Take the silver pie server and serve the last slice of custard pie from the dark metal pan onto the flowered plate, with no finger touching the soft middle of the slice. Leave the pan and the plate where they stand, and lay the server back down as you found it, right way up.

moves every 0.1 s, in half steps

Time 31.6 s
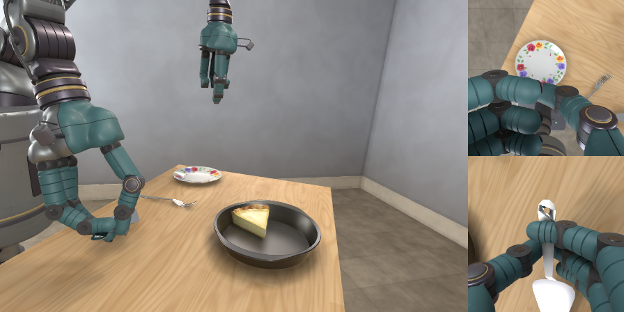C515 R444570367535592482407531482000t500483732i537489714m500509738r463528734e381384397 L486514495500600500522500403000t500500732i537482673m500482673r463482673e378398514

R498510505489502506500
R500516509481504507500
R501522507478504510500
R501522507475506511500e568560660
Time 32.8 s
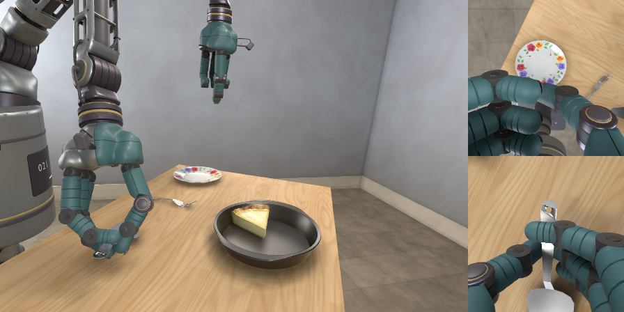C515 R444579367522587457403514481000t500483732i537487713m500508738r463528734e400403448 L486514495500600500523500403000t500500732i537482673m500482673r463482673e378398514

Rr500486497 L497496503
Rr500485496
R497496501r500484494
Rr500486495
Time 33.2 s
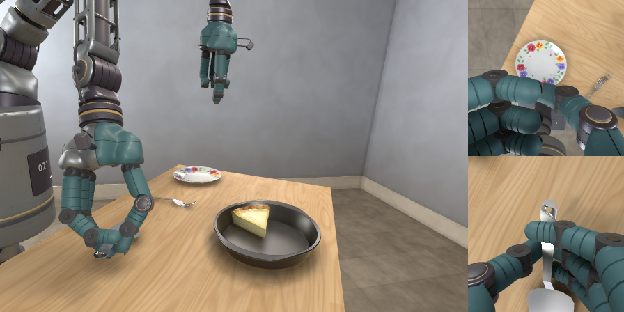C515 R445579367522587457403514481000t500483732i537487713m500508738r463512731e400403448 L486514495500600500522500403000t500500732i537482673m500482673r463482673e378398514

Rr500489496
hold
hold
hold
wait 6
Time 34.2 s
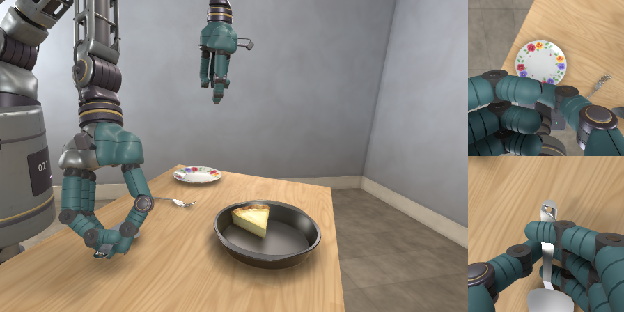C515 R445579367522587457403514481000t500483732i537487713m500508738r463502727e400403448 L486514495500600500522500403000t500500732i537482673m500482673r463482673e378398514

hold
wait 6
R496490500505498498500
R496480500511498494500
R495472498519496491500
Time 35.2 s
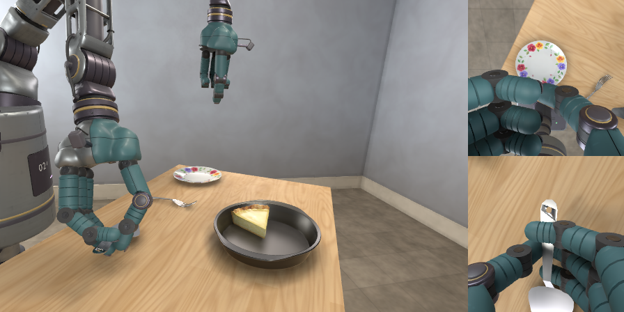C515 R444577367524589461404518480000t500483732i537487713m500508737r463502727e398399440 L486514496500600500522500403000t500500732i537482673m500482673r463482673e378398514

R495470498522496490500 L496496498
R496470494522496490500r500499500
R497470497524494491500r500498499
R496472498521494492500r500497499
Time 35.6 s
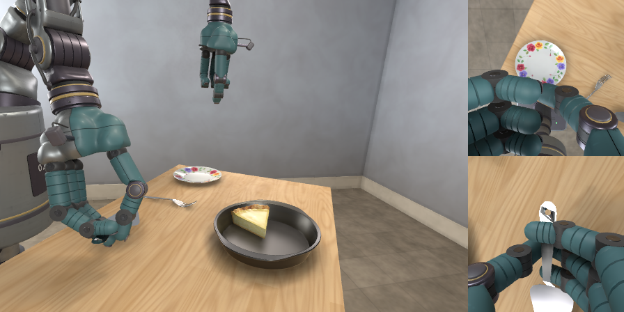C515 R444572367531592476406527481000t500483732i537486713m500508737r463502727e387387410 L486514495500600501522501403000t500500732i537482673m500482673r463482673e379398514

R496476498517496492500i500501500r500496498 L497496503
R497484501 L496496505
Rr500497498
R500494504503500499500r500499498
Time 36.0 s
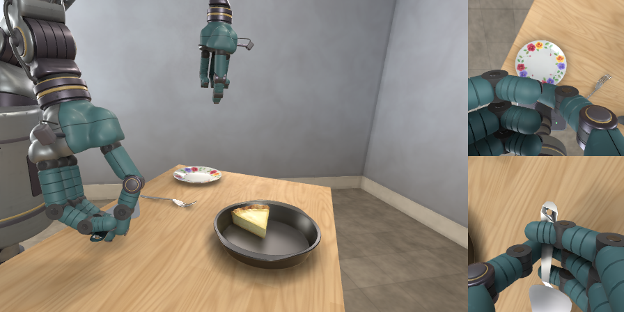C515 R444570367534592482407531481000t500483732i537487712m500508737r463500726e380384397 L486514495500600500522500403000t500500732i537482673m500482673r463482673e378398514

hold
hold
R522488495500498500500r500502502 L496496500
R551480488498496499500i500499501
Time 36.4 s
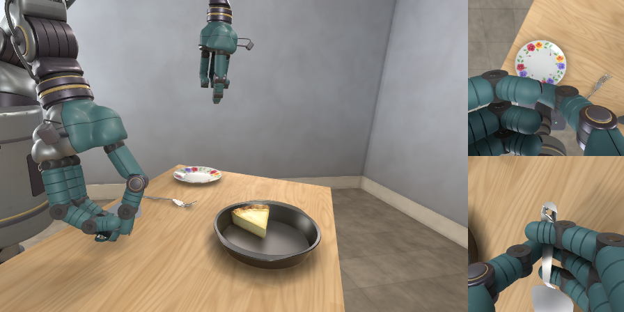C515 R448569366535592482407532480000t500483732i537487712m500508737r463501727e380384395 L486514495500600500522500403000t500500732i537482673m500482673r463482673e378398514

R575474485496496498500
R587472482495494496500 L500500500
R591472482494494495500r500498499 L505514480498500495500
R592474480494494493500i500500499r500497498 L510530458494500489500
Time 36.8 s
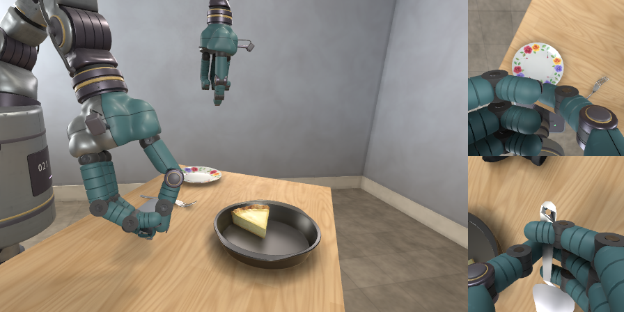C515 R467564362537591481409532475000t500483732i537486713m500508737r463503728e385386400 L487516492503600499522499403000t500500732i537482673m500482673r463482673e379398513

R592478480494494493500 L514544440493500486500
R593484478494494493500 L517552433492498483500
R595486479494494493500 L519556428490498482500
R595486479494494493500 L521556428490498482500
